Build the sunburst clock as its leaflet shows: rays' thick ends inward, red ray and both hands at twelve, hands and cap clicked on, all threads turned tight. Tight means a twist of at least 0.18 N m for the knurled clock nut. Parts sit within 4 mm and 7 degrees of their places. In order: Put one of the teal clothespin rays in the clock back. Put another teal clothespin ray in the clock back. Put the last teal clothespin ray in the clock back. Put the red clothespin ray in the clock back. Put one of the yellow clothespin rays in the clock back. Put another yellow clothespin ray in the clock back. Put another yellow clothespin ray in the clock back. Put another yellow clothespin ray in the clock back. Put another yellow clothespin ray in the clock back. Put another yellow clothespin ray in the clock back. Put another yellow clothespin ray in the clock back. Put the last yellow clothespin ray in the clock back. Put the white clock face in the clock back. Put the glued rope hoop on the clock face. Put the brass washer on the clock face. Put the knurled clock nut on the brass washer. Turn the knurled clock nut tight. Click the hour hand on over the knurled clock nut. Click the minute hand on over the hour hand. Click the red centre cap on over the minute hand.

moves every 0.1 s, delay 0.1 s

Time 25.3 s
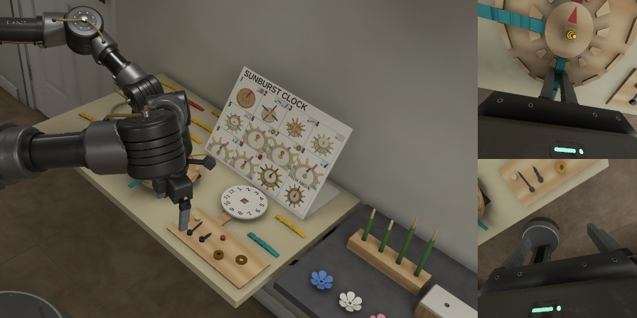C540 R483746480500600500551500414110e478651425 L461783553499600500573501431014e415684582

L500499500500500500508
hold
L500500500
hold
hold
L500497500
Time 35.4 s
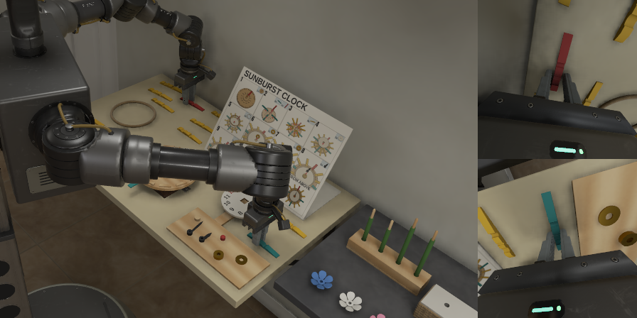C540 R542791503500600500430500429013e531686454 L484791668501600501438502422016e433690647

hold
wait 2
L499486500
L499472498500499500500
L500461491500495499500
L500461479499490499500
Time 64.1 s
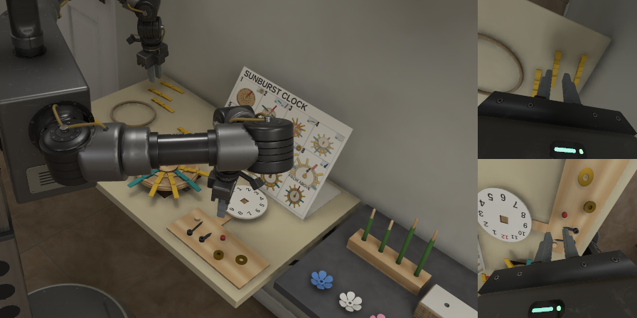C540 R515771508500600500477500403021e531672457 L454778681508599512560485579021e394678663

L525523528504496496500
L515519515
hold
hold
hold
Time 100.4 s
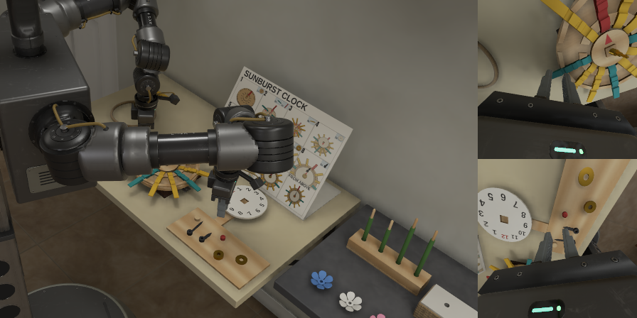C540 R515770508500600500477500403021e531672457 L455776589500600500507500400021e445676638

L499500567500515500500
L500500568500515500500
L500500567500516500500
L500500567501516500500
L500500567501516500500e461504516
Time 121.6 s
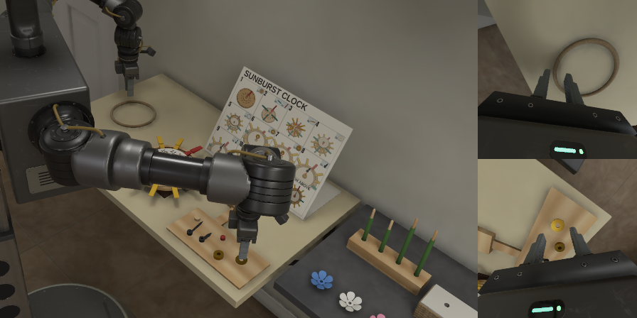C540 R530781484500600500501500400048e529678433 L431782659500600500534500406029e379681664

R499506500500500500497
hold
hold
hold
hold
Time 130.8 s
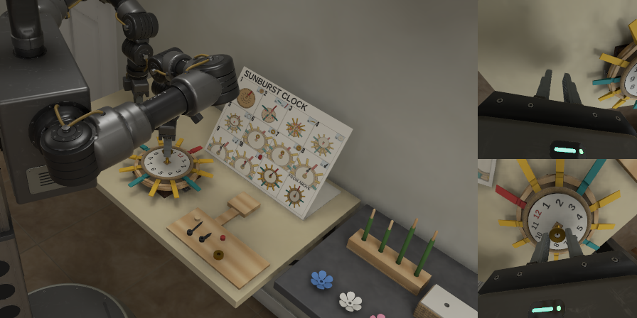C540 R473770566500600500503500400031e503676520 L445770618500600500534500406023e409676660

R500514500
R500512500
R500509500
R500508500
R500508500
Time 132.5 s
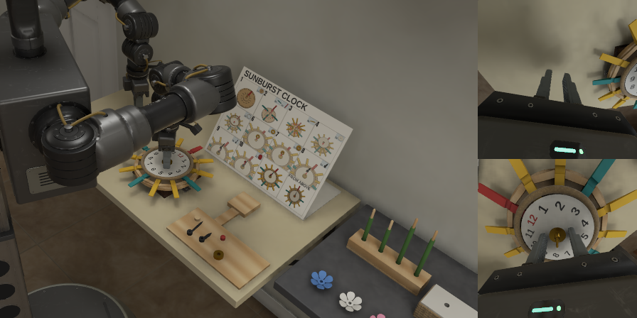C540 R473779566500600500503500400042e503683521 L445770618500600500534500406023e409676660

R500492499
R501483499
R501472498500499500500
R506469486500494501500
R515476468500485500500e521474473
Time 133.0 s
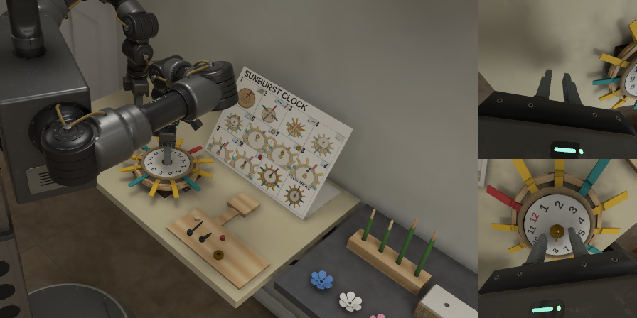C540 R474773566500600500503500400042e504678520 L445770618500600500534500406023e409676659

R524489451500478500500
R529500442500474500500
R530506439499472501500
R531508438499472500500
R530508438499472500500e527497441
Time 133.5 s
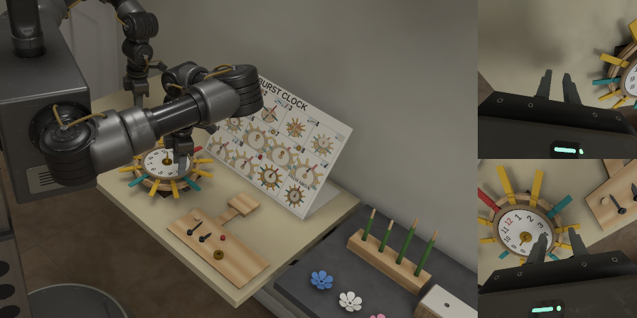C540 R485768544500600500538500408042e518671500 L445770618500600500534500406023e409675660

R530508438500472500500e523497438
R530507438500472500500
R530508438499472500500
R530508438499472500500
R530508438500471500500e505501428
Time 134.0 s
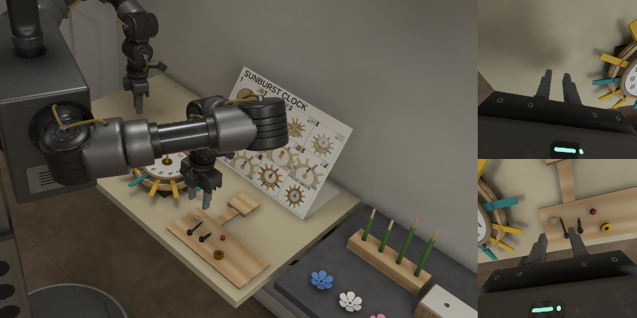C540 R501772513500600500577500436042e529671470 L445770618500600500534500406023e409675660

R527511442500473500500
R524516450500477500500e497515441
R518522464499483500500e497524455
R510525481499491500500e498527476
R504520493e500519495
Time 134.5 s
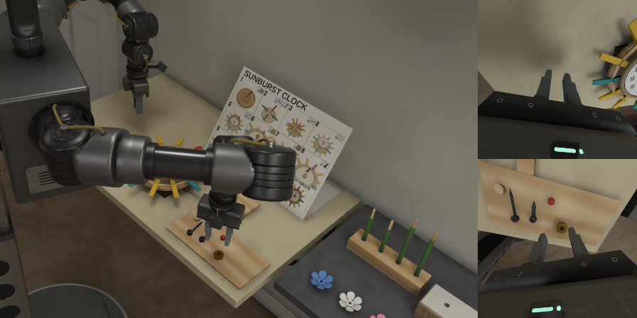C540 R514779487500600500596500472042e530676439 L445770618500600500534500406023e409675660

R500511499
hold
hold
hold
hold
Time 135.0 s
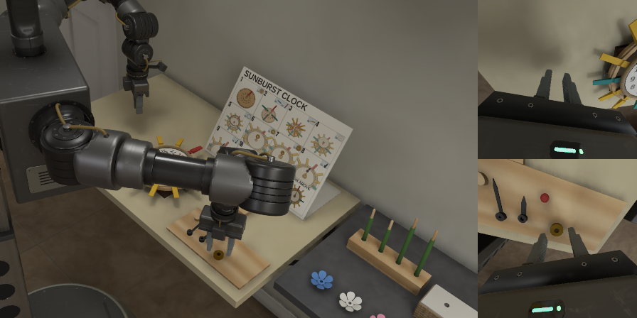C540 R515784486500600500597500475042e530681437 L445770618500600500534500406023e409675660

hold
hold
R500502501501513500500
R500505502501524500500
R500508501500520500500
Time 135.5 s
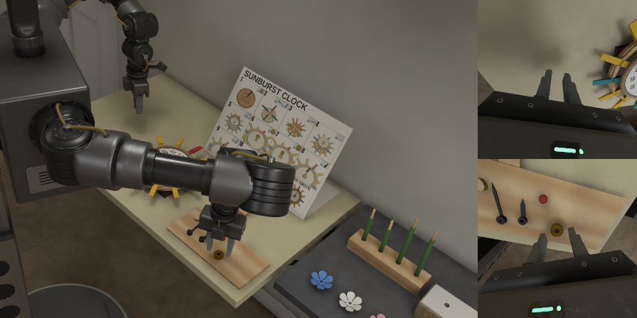C540 R515785486500600500594500465042e530681437 L445770618500600500534500406023e409675659

R500510501500509500500
R500510500
R500509500
R500505499
R499503499500500500475
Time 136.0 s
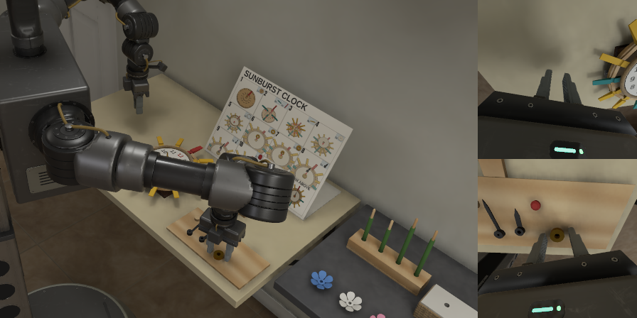C540 R515789486500600500588500453042e530685438 L445770618500600500534500406023e409675659

R500501500
hold
hold
hold
hold
R500487500
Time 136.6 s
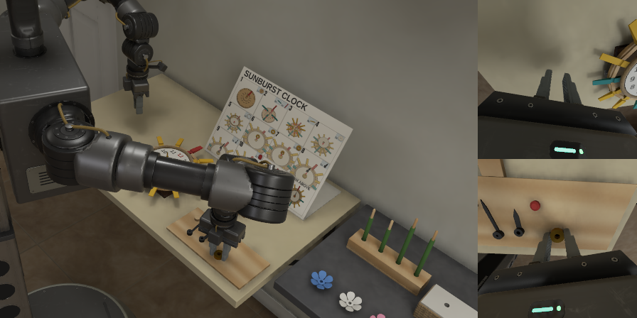C540 R515790486500600500588500453025e530686438 L445770618500600500534500406023e409675660

R499473501500498500500
R494463510500491500500e501472510
R489463520500483500500e502471523
R483473535499471500500e504477542
R478484546499461500500e504485555
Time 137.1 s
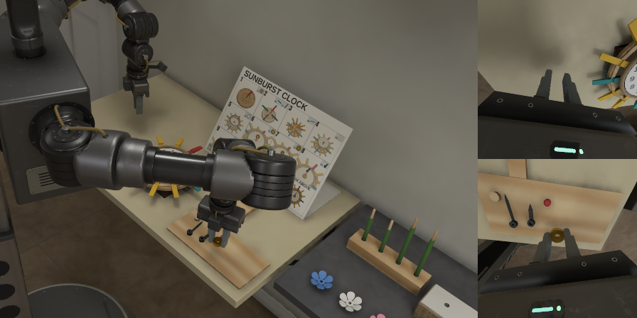C540 R513777490500600501593500463025e530677441 L445770618500600500534500406023e409676659

R475491551500456500500
R474492552500455500500
R473493551500456500500
R473493551500456500500
R474493552501456500500e485493557
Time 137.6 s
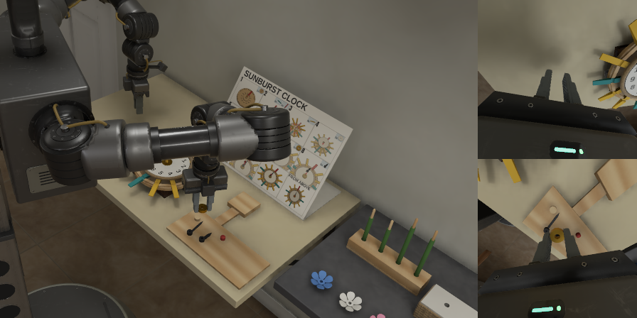C540 R500772513500600499594500533025e529672470 L445770618500600500534500406023e409675659

R474493552501455500500e481491556
R474493552500455500500
R474493552500455500500
R474493551500456500500
R474492551501455500500
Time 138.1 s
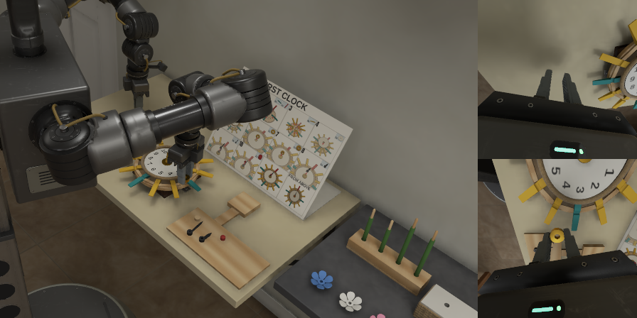C540 R487768539500600500544500590025e519668498 L445770618500600500534500406023e409675659

R474493551500455500500
R475495548500458500500
R480502539500466500500
R487507527501477500500
R494507513501488500500
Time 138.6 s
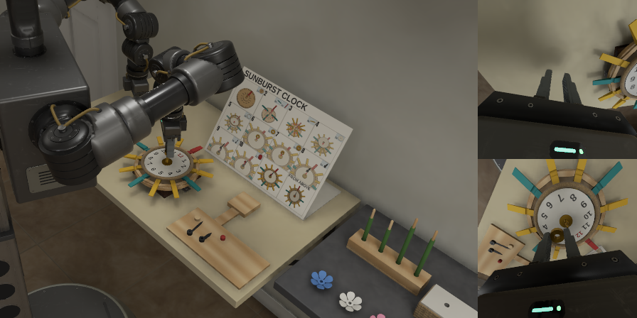C540 R474766563500600499475501597025e503666518 L445770619500600500534500406023e409675659

R498503504
hold
hold
R500500500
hold
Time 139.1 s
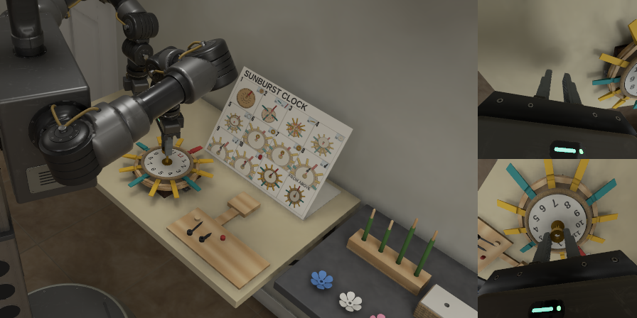C540 R473768566500600500465500594025e501667521 L445770618500600500534500406023e409675659

hold
hold
R501500500
R501502501
R501506501
R500511500
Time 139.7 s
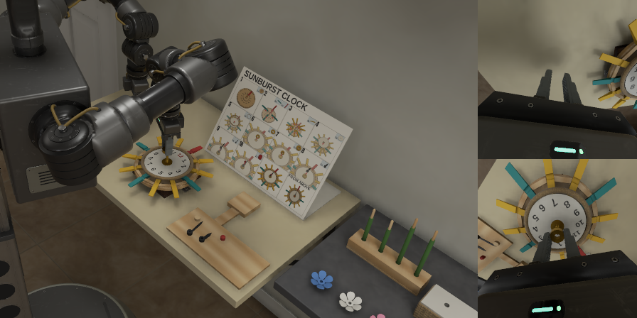C540 R473768566500600500465500594025e501667521 L445770618500600500534500406023e409675660

R500513499
R500513500
R500511500
R500510500
R500508499
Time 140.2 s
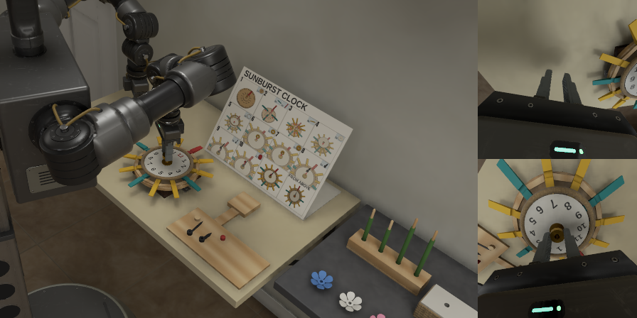C540 R473774566500600500465500594025e500672522 L445770618500600500534500406023e409675660

R500507500
hold
R501507500
hold
hold
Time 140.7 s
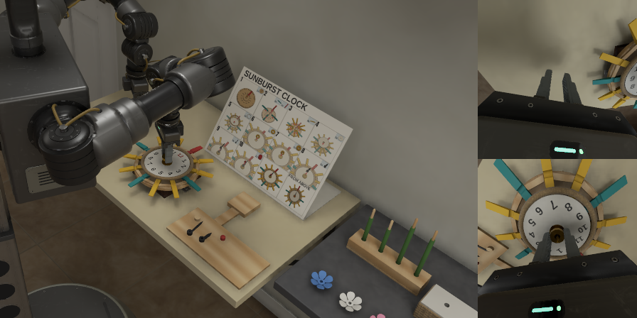C540 R473776566501600500465500594025e500673523 L445770618500600500534500406023e409675660

hold
R499500499500524501500
R499500499500549501500
R499500500500563501500
R499500500500564500500
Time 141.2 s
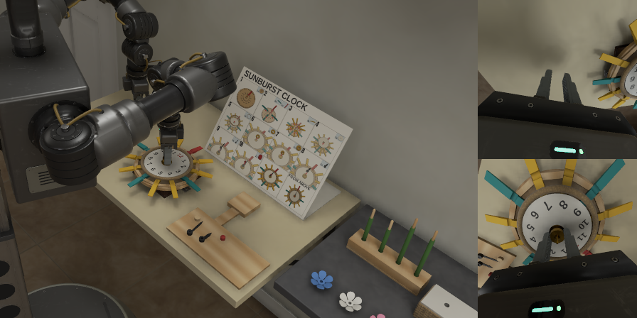C540 R473777566500600500495500600025e501676522 L445770618500600500534500406023e409675660

R499500500500564500500
R499500500500564500500
R499500500500565501500
R499500500501565500500e502506498
R499500500501565500500e501503500
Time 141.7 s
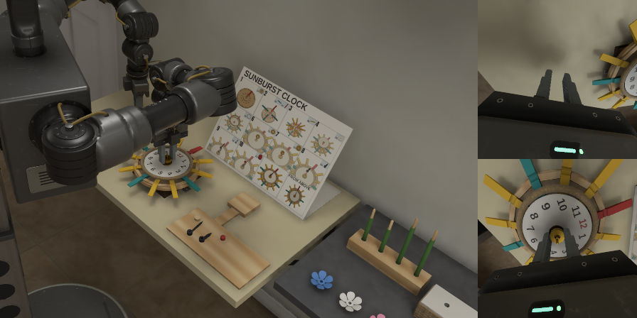C540 R473777566500600500586500550025e504684520 L445770618500600500534500406023e409675660

R499500500500564500500e499497502
R499500500500564500500
R499500500500564500500e499498502
R499500500500564500500
R499500500500564500500e499497502
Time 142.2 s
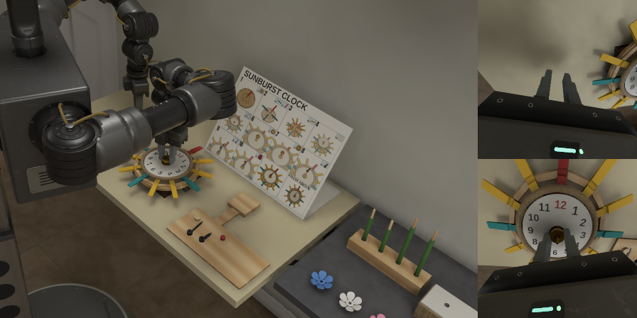C540 R473777566500600500584500446025e504685520 L445770618500600500534500406023e409675660

R499500500500564500500e500500500
R499500500500565500500e499496502
R499500500500565500500e500502500
R499500501500565500500e499498500
R500500501500565500500e500502499
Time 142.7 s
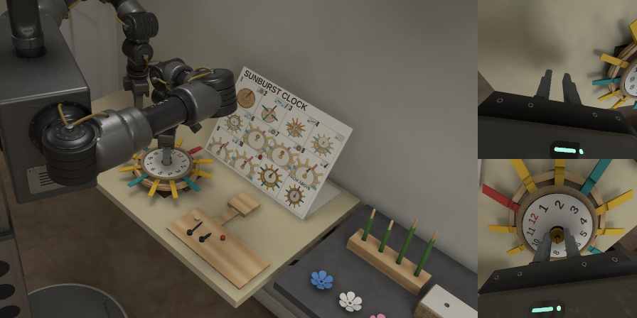C540 R473777566500600500490500400025e504684520 L445770618500600500534500406023e409675660

R500500500500564500500e500499501
R500500500500564500500e500500501
R500500500500564500500e500497499
R500500500500565500500e500503501
R500500500500565500500e500500500
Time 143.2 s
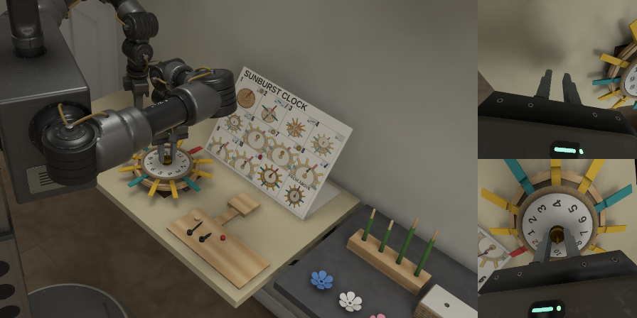C540 R473777566500600500407500464025e504684520 L445770618500600500534500406023e409675660

R500500500500564500500
R500500500500560500500
R500500500500540500500e501509499
hold
R500500500500504500500
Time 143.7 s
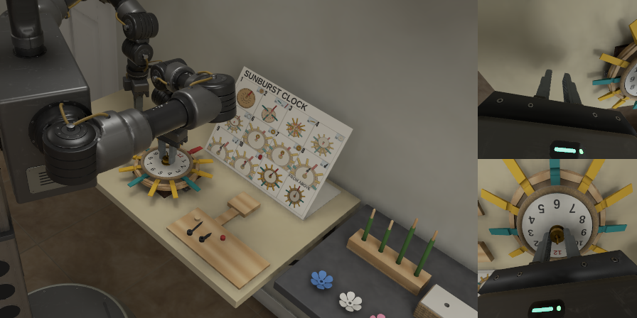C540 R473777566500600500419500558025e504687519 L445770618500600500534500406023e409675660

hold
R500500500500500500500
R500500500500500500511
hold
hold
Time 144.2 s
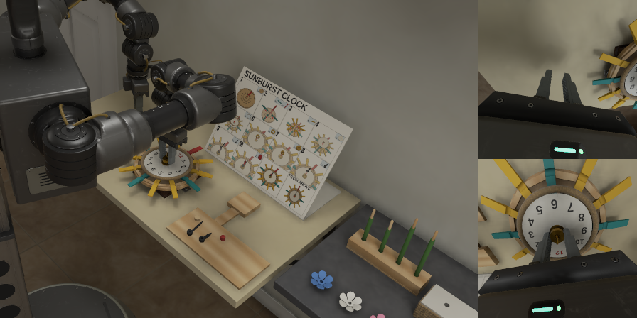C540 R473777566500600500421500561025e504687519 L445770618500600500534500406023e409676660

hold
R499500500500486500500
R499500499500463500500
R500499499500444500500e498484504
R500499500500437500500
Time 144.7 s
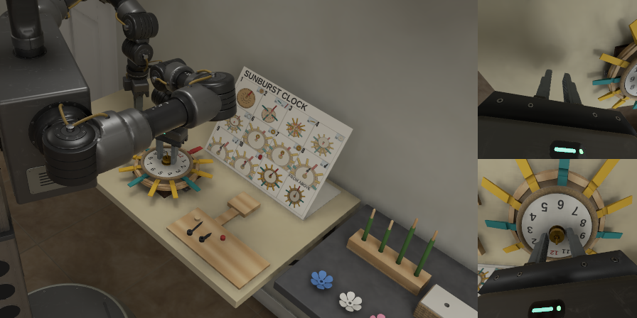C540 R473777566500600500406500534036e504686519 L445770618500600500534500406023e409676660

R500499500500435500500
R500500500500436500500e496483504
R500500500500436500500
R500499500500435500500
R500499500500435500500
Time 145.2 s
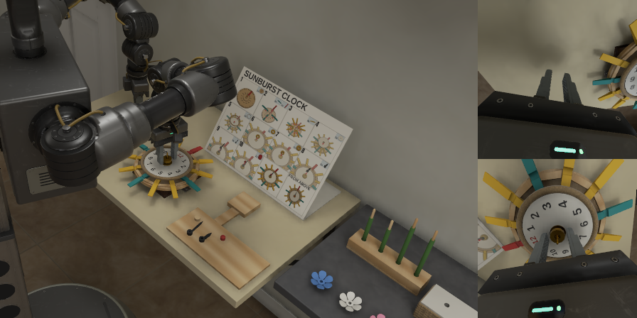C540 R473777566500600500428500431036e502678522 L445770618500600500534500406023e409676660

R500500499500436500500e496491503
R500500499500436500500e500499500
R500500500500436500500
R500500500500435500500e500501500
R500499500500435500500e500501500
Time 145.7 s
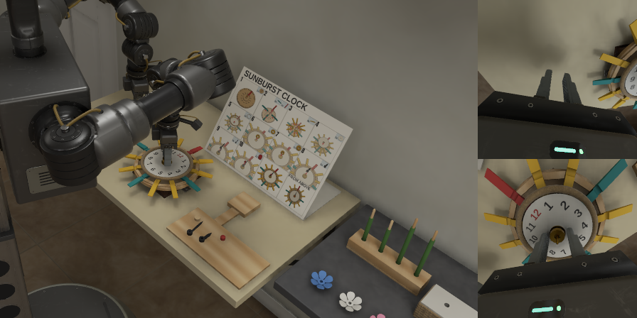C540 R473777566500600500529500404036e500674523 L445770618500600500534500406023e409676660

R500499500500435500500e503502498
R500499500500435500500e500501500
R500500500500436500500
R500500500500436500500e501500499
R500499500500435500500e501499499
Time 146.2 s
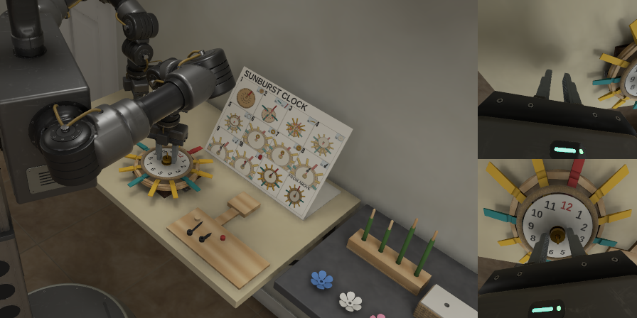C540 R473777566500600500599500483036e500674523 L445770618500600500534500406023e409676659

R500500499500435500500e501501499
R500500500500435500500e500501500
R500500500500436500500e500499500
R500499500500435500500e500501500
R500500500500435500500e500499500
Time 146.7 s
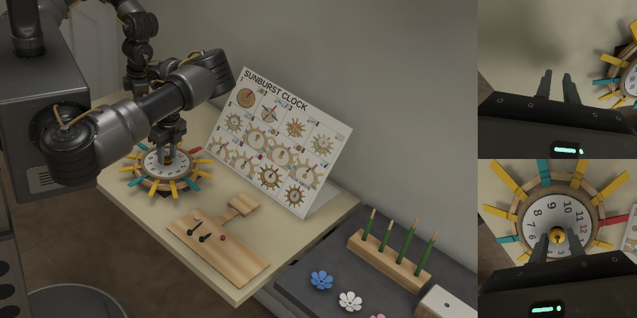C540 R473777566500600500559500581036e500674523 L445770618500600500534500406023e409675660

R500500500500436500500e500502500
R500500499500436500500
R500499499500448500500
R500499500500471500500
hold
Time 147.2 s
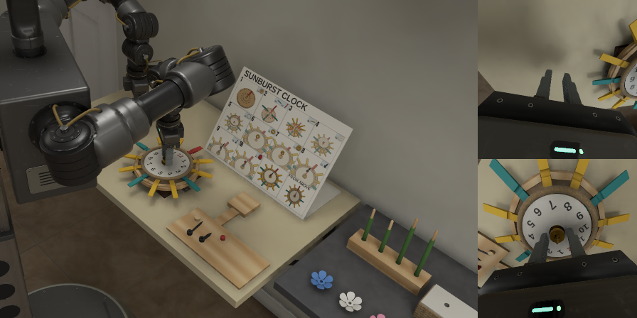C540 R473777566500600501465500594036e500672523 L445770618500600500534500406023e409676660

hold
hold
R500500499500501500481
hold
hold
hold
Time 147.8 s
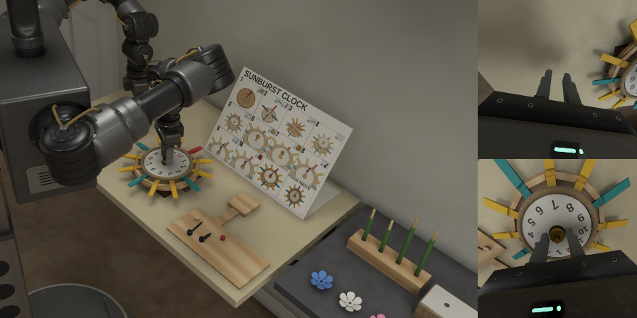C540 R473777566500600500462500592028e499671523 L445770618500600500534500406023e409676660

hold
hold
R500500500500504500500
R499500500500524500500
R499500500500547500500
R499500500500561500500
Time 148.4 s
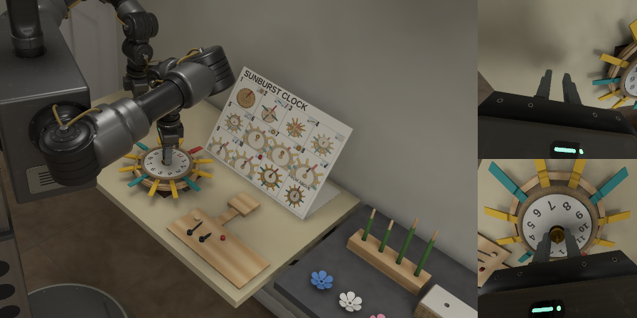C540 R473777566500600500482500598026e500672523 L445770618500600500534500406023e409676660

R499500500500564501500
R499500500500564501500
R499500500500565501500
R499500500500566500500
R499500499500565500500
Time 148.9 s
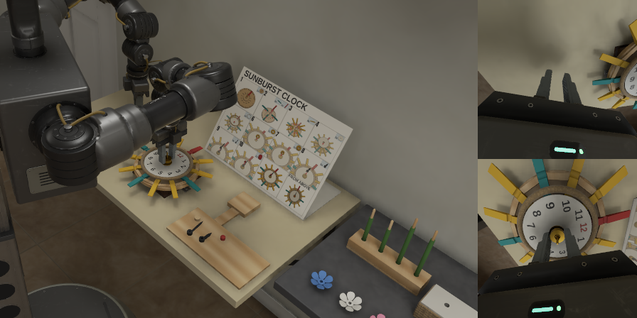C540 R473777566500600500579500562026e503681521 L445770618500600500534500406023e409676660

R499500499500565500500e502507497
R499500499500565500500e500501500
R499500499500565500500e499497502
R499500499500564500500e500501500
R499500499500565501500e501501501
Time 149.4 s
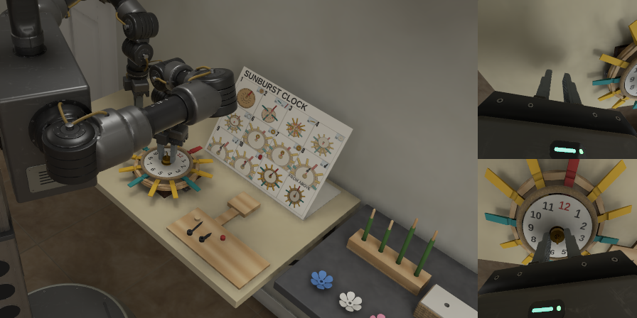C540 R473777566500600500590500457026e504684520 L445770618500600500534500406023e409675660

R499500500500565501500e500498501
R498500500500565500500e499499500
R498500500500565500500e499499501
R498500500500565500500e500503499
R498500500500565501500e500500501
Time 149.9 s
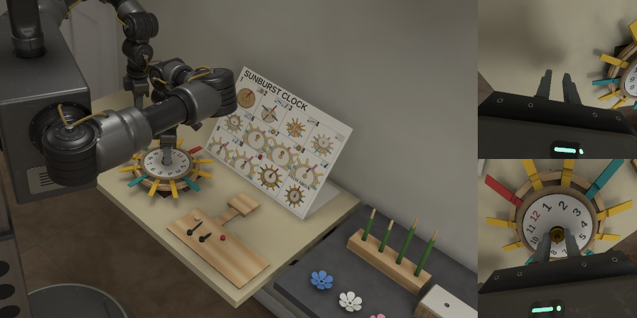C540 R473777566500600500502500400026e504684520 L445770618500600500534500406023e409676660

R499500500500564501500e501502500
R500500499500564500500e500498501
R500500499500564500500e500500501
R500500499500565500500e500499499
R500500499500565500500e500503500
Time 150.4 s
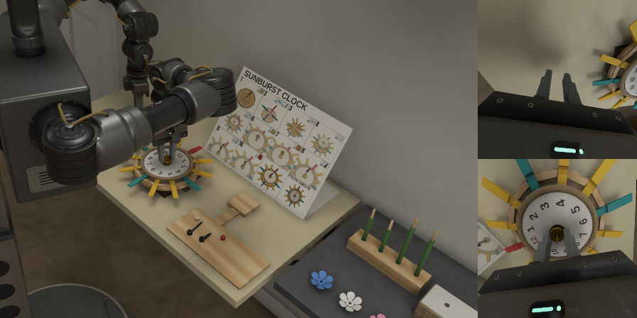C540 R473777566500600500412500453025e504684520 L445770619500600500534500406023e409675660

R499500499500565501500
R499500498500565501500e502504498
R499500498500560501500
R498500498499540501500e500500500
R498500499499517501500
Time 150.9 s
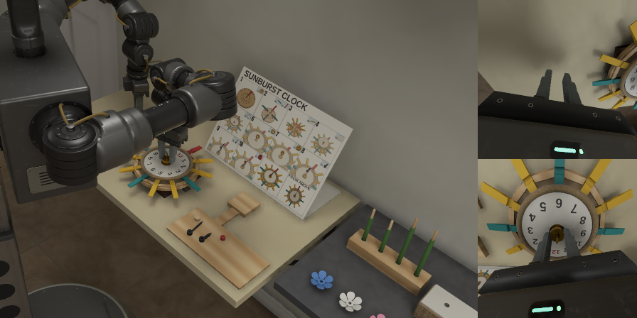C540 R473777566500600501416500554025e504686519 L445771619500600500534500406023e409676660

hold
hold
R498500499500500500511
hold
hold
hold
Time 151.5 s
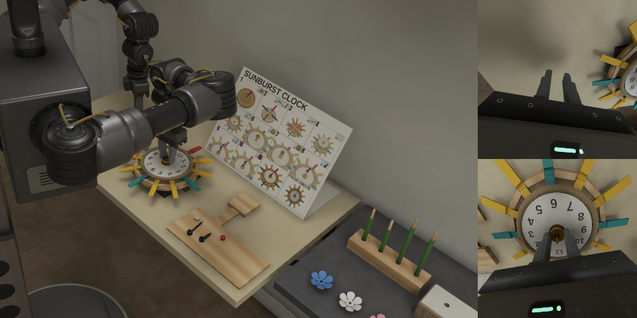C540 R473777566500600500421500561031e504686519 L445770618500600500534500406023e409676660

R500500499500495500500
R500500500500475500500
R501500500500452500500
R500499500500439500500
R500500499500436500500e496482504
